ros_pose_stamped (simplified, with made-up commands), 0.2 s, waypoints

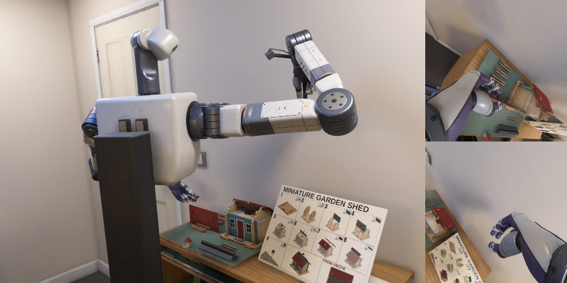R 363 -423 589, 0 0 -100, 100 0 0, 14, tips 15 32 124, 23 61 126, 6 61 125, -10 40 66, -21 39 59. L 560 123 150, -38 -90 -23, -61 6 79, 13, tips 14 -33 124, 23 -61 125, 6 -61 125, -10 -40 66, -22 -39 60. Base. Camera -943 -630 668, 91 39 -15, 38 -92 -7
right_pose: {position: {x: 0.3626, y: -0.4231, z: 0.5886}, orientation: {x: -0.708, y: -0.706, z: -0.001, w: 0.002}}
right_gripper: {position: 0.0141}
right_thumb: {thumb_x: 0.0150, thumb_y: 0.0323, thumb_z: 0.1244}
right_index: {index_x: 0.0233, index_y: 0.0614, index_z: 0.1256}
right_middle: {middle_x: 0.0060, middle_y: 0.0613, middle_z: 0.1254}
right_ring: {ring_x: -0.0102, ring_y: 0.0403, ring_z: 0.0655}
right_little: {little_x: -0.0213, little_y: 0.0392, little_z: 0.0594}
left_pose: {position: {x: 0.5595, y: 0.1232, z: 0.1500}, orientation: {x: 0.684, y: -0.381, z: 0.069, w: 0.618}}
left_gripper: {position: 0.0129}
left_thumb: {thumb_x: 0.0145, thumb_y: -0.0328, thumb_z: 0.1242}
left_index: {index_x: 0.0234, index_y: -0.0609, index_z: 0.1249}
left_middle: {middle_x: 0.0058, middle_y: -0.0606, middle_z: 0.1251}
left_ring: {ring_x: -0.0101, ring_y: -0.0405, ring_z: 0.0662}
left_little: {little_x: -0.0216, little_y: -0.0387, little_z: 0.0595}
base: {forward: 0.0000, left: 0.0000, turn_left: 0.000}

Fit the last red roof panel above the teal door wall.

right_pose: {position: {x: 0.3633, y: -0.4238, z: 0.5883}, orientation: {x: -0.708, y: -0.706, z: -0.001, w: 0.002}}
right_gripper: {position: 0.0144}
right_thumb: {thumb_x: 0.0152, thumb_y: 0.0321, thumb_z: 0.1245}
right_index: {index_x: 0.0233, index_y: 0.0621, index_z: 0.1257}
right_middle: {middle_x: 0.0060, middle_y: 0.0619, middle_z: 0.1253}
right_ring: {ring_x: -0.0103, ring_y: 0.0403, ring_z: 0.0653}
right_little: {little_x: -0.0216, little_y: 0.0392, little_z: 0.0587}
left_pose: {position: {x: 0.5627, y: 0.1484, z: 0.1401}, orientation: {x: 0.631, y: -0.494, z: 0.145, w: 0.580}}
left_thumb: {thumb_x: 0.0146, thumb_y: -0.0329, thumb_z: 0.1242}
left_index: {index_x: 0.0234, index_y: -0.0601, index_z: 0.1249}
left_middle: {middle_x: 0.0057, middle_y: -0.0604, middle_z: 0.1257}
left_ring: {ring_x: -0.0102, ring_y: -0.0406, ring_z: 0.0662}
left_little: {little_x: -0.0211, little_y: -0.0388, little_z: 0.0591}
